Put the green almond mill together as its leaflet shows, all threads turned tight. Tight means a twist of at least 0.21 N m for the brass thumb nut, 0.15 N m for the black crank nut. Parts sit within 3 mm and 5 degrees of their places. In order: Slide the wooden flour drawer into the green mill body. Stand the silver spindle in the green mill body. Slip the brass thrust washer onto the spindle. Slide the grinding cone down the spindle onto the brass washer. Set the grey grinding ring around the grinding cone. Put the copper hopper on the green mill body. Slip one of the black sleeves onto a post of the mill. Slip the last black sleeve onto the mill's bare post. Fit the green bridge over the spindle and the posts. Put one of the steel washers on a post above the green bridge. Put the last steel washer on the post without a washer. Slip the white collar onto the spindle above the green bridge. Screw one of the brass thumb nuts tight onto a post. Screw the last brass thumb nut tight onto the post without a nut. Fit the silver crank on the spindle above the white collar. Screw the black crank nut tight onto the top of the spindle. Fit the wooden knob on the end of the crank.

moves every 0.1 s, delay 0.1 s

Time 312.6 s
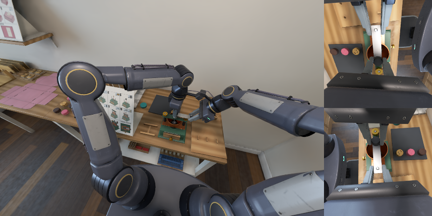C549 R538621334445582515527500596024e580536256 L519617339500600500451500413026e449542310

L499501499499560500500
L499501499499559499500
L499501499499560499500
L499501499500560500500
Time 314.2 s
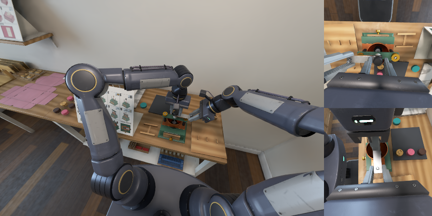C550 R538621334445582516527500596024e580536256 L519618340500600501403500522035e444549319

L499499499500441500500
L499499499500442500500
L500499499501441500500
L500499499501440500500
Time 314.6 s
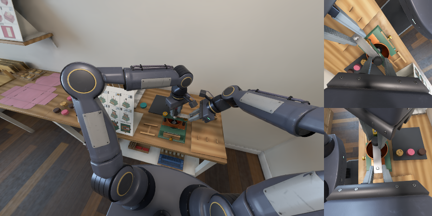C550 R538621334445582516527500596024e580536256 L519618340500600500419500442035e446545314

L500500499500440500500
L500499499500441500500
L500499499500441501500
L499499499500440501500
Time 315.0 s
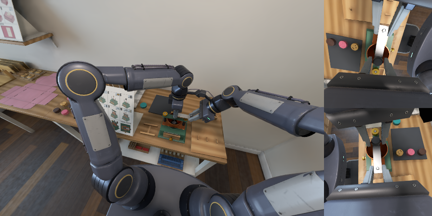C550 R538621334445582516527500596024e580536256 L519618339500600500492500400035e449542309

L499499500501441500500
L499499499501441500500
L500500499500441500500
L500500499500440500500
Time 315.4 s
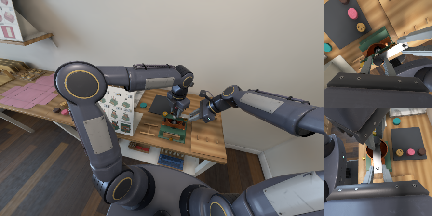C549 R538621334445582516527500596024e580536256 L519618340500600500570500428035e452539305

L499499500500440500500e505497495
L499499499501441500500
L499499499501440500500
L499499499500440500500
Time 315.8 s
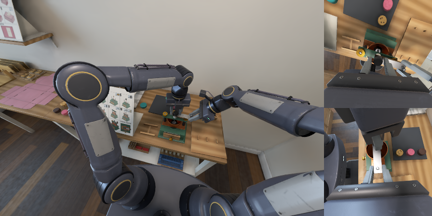C550 R538621334445582516527500596024e580536256 L519618340500600500600500505035e454538302

L499499499500440500500
L499499499500440500500
L500500499500443500500
L500500499500450500500
